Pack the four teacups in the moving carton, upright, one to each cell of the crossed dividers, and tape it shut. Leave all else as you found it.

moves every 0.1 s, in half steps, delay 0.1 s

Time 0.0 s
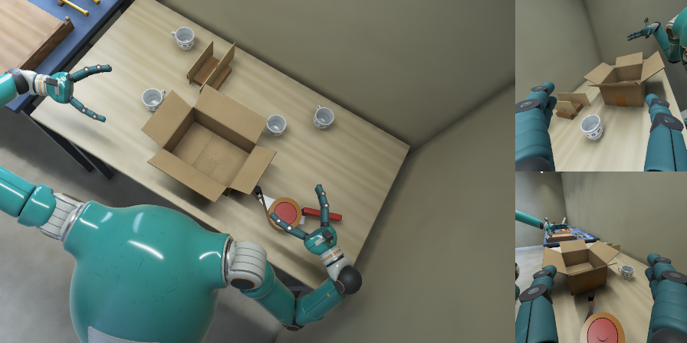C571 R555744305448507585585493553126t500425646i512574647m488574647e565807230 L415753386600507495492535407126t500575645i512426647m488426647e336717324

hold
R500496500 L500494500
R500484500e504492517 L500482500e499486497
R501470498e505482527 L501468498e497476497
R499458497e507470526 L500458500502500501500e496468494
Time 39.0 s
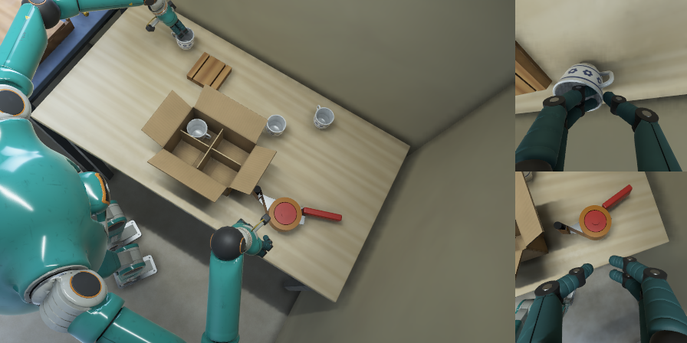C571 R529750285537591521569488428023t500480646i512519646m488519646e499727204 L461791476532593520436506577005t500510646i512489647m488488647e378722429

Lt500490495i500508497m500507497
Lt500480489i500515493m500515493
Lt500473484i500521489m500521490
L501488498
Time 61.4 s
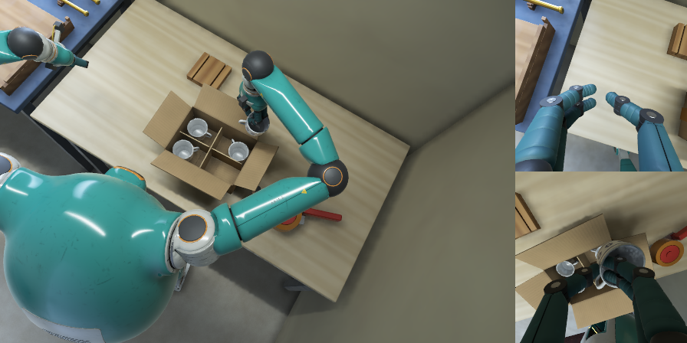C571 R520740366503600498569496428000t500492644i512507647m488510646e564698311 L393751410511591541597500474013t500515645i512485647m488486647e317704359

R417530413499500504500
R433546430
R450556447t500523487m500479489e501512503
R468552466e500514504
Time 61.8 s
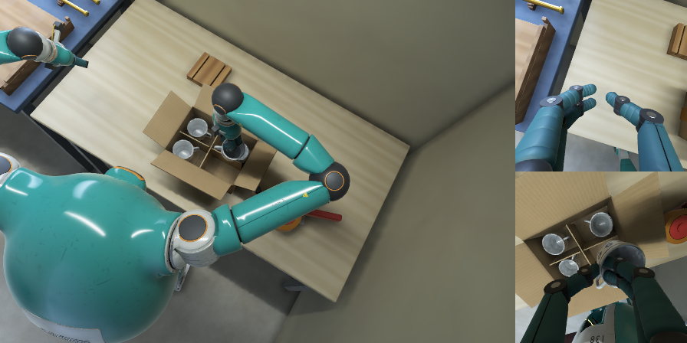C571 R504748349502600498569497428000t500492644i512507647m488510646e566699309 L393751410511591541597500474013t500515645i512485647m488486647e317704359

R483534483
R494520493
R499508497
R498502499
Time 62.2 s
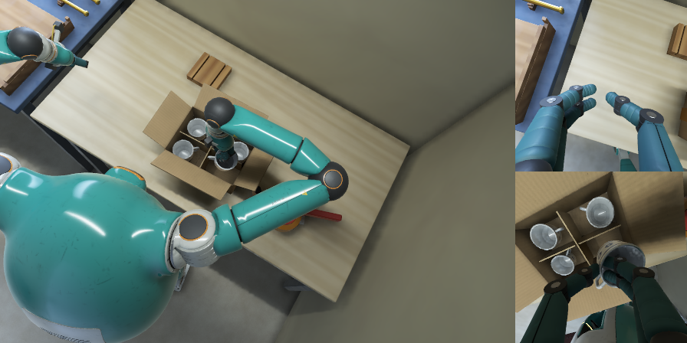C571 R501755345502600498569497428000t500492644i512507647m488510646e566701309 L393751410511591541597500474013t500515645i512485647m488486647e317704359

hold
R500500500
hold
R502502501
R505518498500494500500
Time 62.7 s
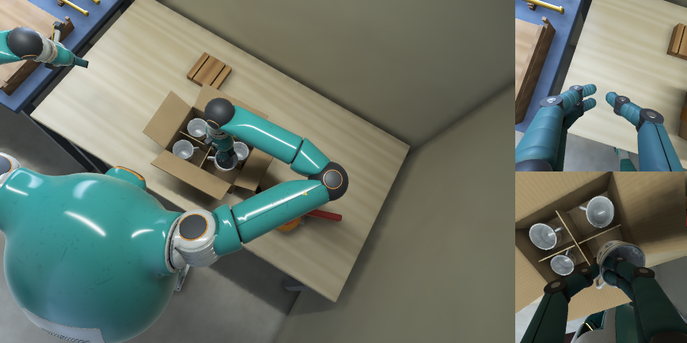C571 R501755345501600498569497428000t500492644i512507647m488510646e566702309 L393751410511591541597500474013t500515645i512485647m488486647e317704359

R508536495501490498500
R507550494501492498500
R503560497
R503564499
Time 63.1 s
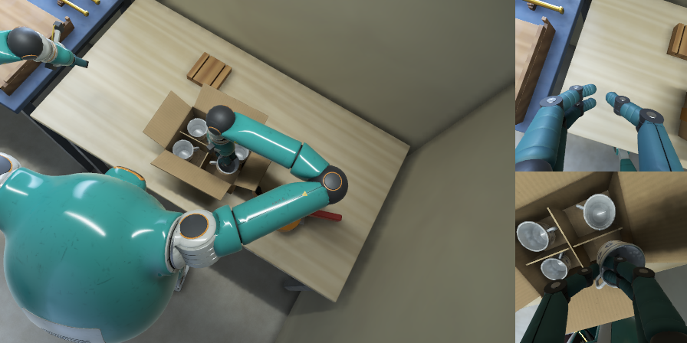C571 R502764344502600498573497432000t500492644i512507647m488510646e567705308 L393751410511591541597500474013t500515645i512485647m488486647e317704359

R500564500
R500566500
R501564498
R503554499
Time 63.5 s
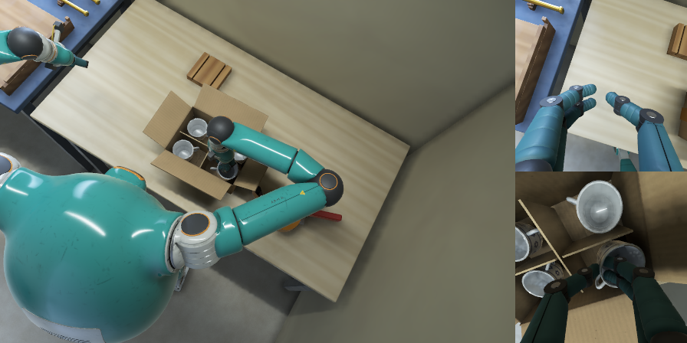C571 R502779344502600498573497432000t500492644i512507647m488510646e567713308 L393751410511591541597500474013t500515645i512485647m488486647e317704359

R502542501t500522488i500478488
R500532500
R500522500
R501512498
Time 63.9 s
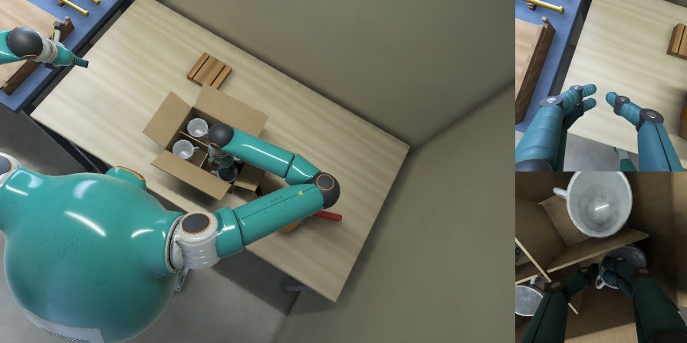C571 R502787345502600498573498432000t500491645i512507646m488510646e566719308 L393751410511590541597500474013t500515645i512485647m488486647e317704359

R501506498
hold
hold
R501500498t500519490i500485492m500485493 L502496501499500497500t500505500i500496500m500496500
R503500497t500506497i500495498m500495498 L503492503498498495500t500513500i500488500m500487500
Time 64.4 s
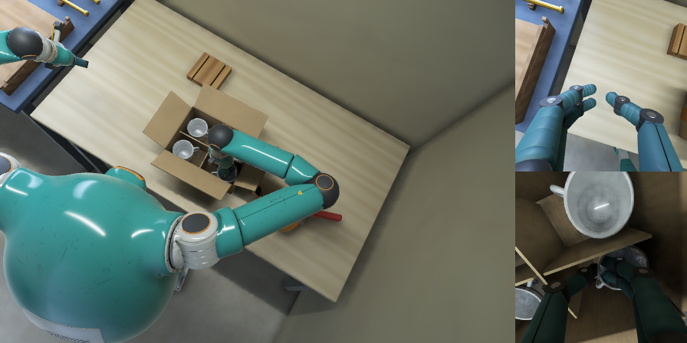C571 R502788344502600498573498431000t500491645i512506646m488509645e566720308 L393751410511591541597500474013t500515645i512485647m488486647e317704359

R503498497t500499500i500501500m500501500 L505490504496498494500t500521500i500480500m500479500
R503494497t500498500i500502500m500502500 L507488505497498492500t500526500i500474500m500474500
R503476499t500497500i500503500m500503500 L507486505497498492500t500527500i500472500m500472500
R500456500500498500500i500503500m500503500e502468501 L507484505495496490500t500526500i500473500m500473500
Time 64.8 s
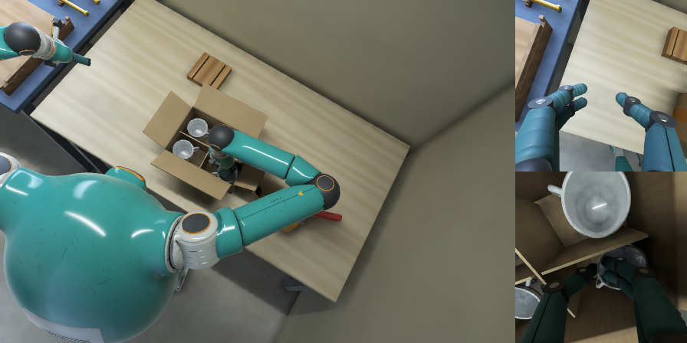C571 R503788344502600498573498431005t500488645i512508646m488511646e567719308 L394749411515591539597495476049t500534645i512468647m488468647e317703359

R499432504502496501500e503454499 L508484507494496487500m500481499
R503414510503490503500i500503500m500499500 L508484507492496486500
R510408525510470508500t500499500i500504500m500500501 L512482509492496486500
R517408541517450513500 L514482509490496486500
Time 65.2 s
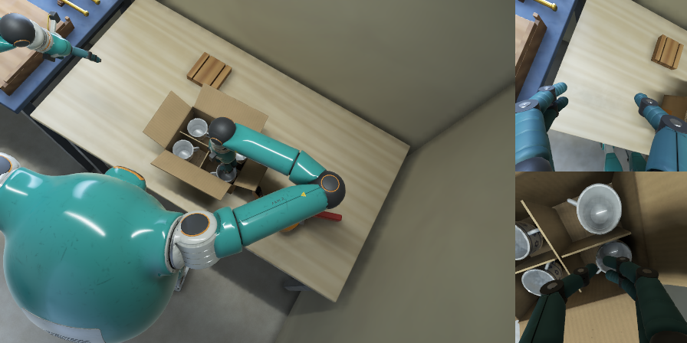C571 R503774345501600500575499434009t500486645i512511646m488514646e567710306 L396745412522591535597485479099t500559646i512443647m488442647e317703358

R523414547520440514500t500499500m500501500 L515482512491494484500
R524422550522438515500t500499500m500501500 L517484513491494484500
R526432555523438513500 L518492513489496483500
R529442560525438512500 L520498516489496485500
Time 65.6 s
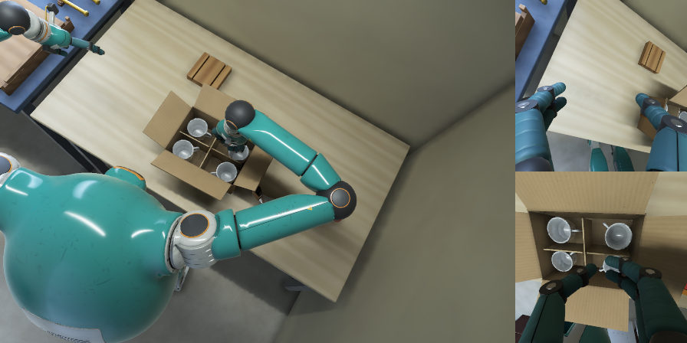C571 R507755354489599511595514472012t500485645i512514646m488514646e570701297 L400741415531590530595472484101t500560646i512442647m488441646e318703360

R531454565527438508500 L518502515490496486500
R533468570529440507500 L518504513492496488500
R535482577532440506500e499510508 L517506513493496489500
R540496581535442505500 L513508511493496491500
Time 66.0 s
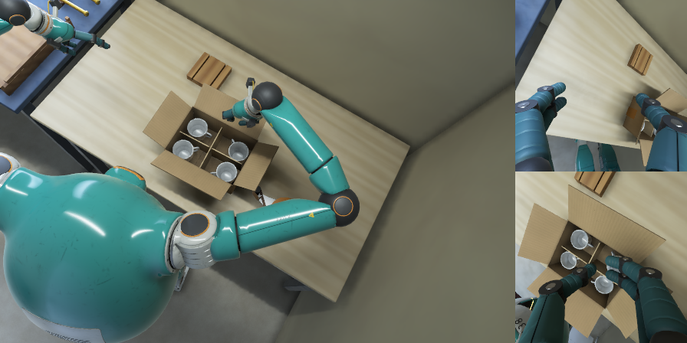C571 R513744369473594521595522521012t500485645i512514646m488514646e571701295 L404741417540588524592461490101t500560646i512442647m488441646e320706362

R539506583537442503500 L512508509493496491500
R538516581538444501500 L510506508495498492500
R533522570535452498500 L509504505496498494500
R526526557530460499500 L507504505495498496500
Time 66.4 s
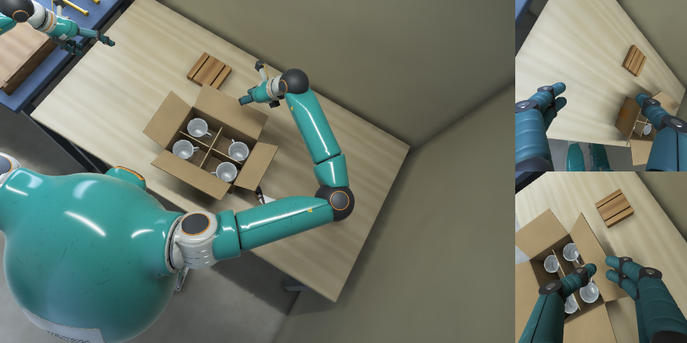C571 R521744387458586530575514564012t500485645i512514646m488514646e570707299 L407743420546587520589454494101t500560646i512442647m488441646e321709364

R517522541524470498500 L505504504497498497500
R512518526518480498500 L503504503497500497500
R506508513 L502502501499500497500
hold
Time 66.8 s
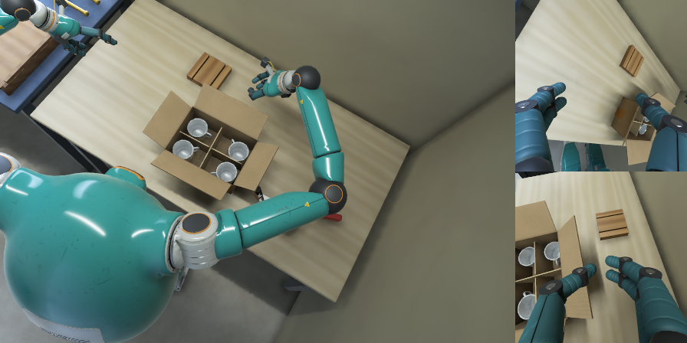C571 R525749397450580534558501582012t500485645i512514646m488514646e568714304 L408744420548586518588452496101t500560646i512442647m488441646e322710365

hold
R501500498500500500500
hold
B499500499
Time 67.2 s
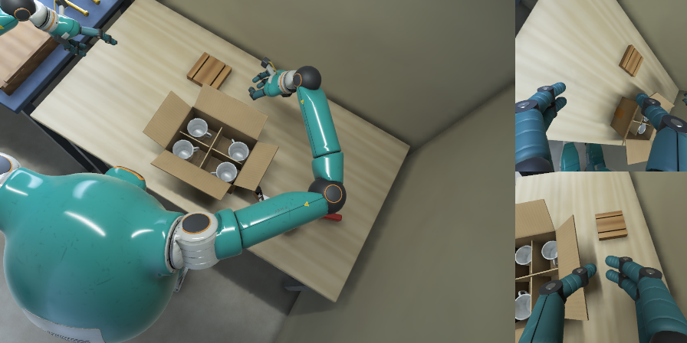C571 R525749398450580535557500582012t500485645i512514646m488514646e568714304 L408744420548585519587451496101t500560646i512442647m488441646e322710364

B495501491
R498500499 B487501477
B478502460
B470504447
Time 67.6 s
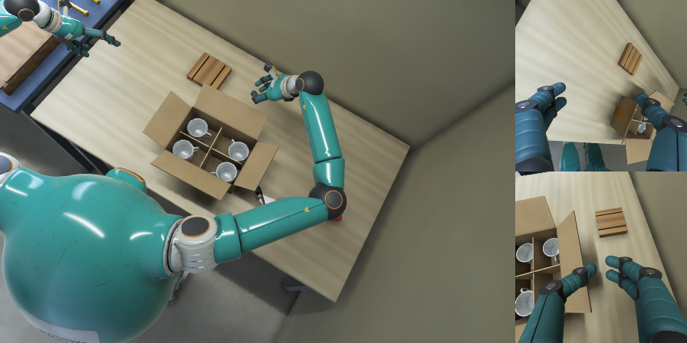C571 R528750393451580536560500580012t500485645i512514646m488514646e568714297 L412744419549586517587451494101t500560646i512442647m488441646e324710366

B465505438
B462505434
B463504434
B466504439
